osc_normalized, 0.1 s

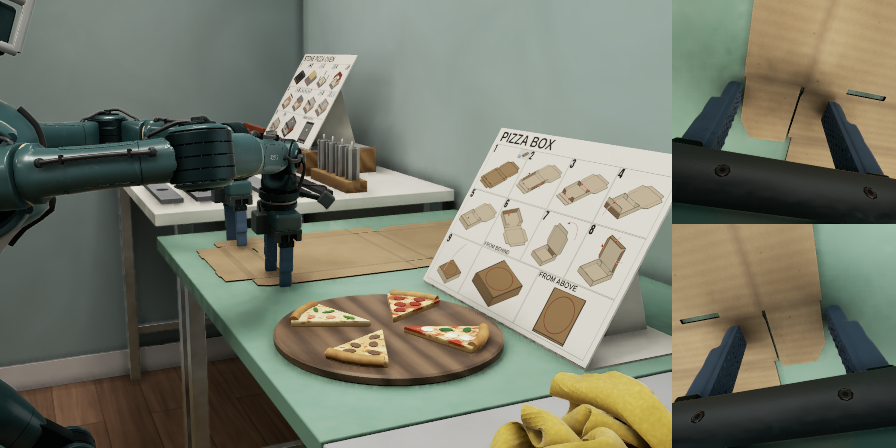R 524 -89 816, 0 9 -100, 0 -100 -9, 70. L 524 186 816, 1 -8 -100, 1 -100 8, 69. Base. Camera 118 -1331 1198, 38 90 -22, 92 -38 0

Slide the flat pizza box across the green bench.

[-0.060, -0.004, 0.001, 0.000, 0.000, 0.000, -0.27, -0.059, -0.022, 0.001, 0.000, 0.000, 0.000, -0.26, 0.000, 0.000, 0.000]
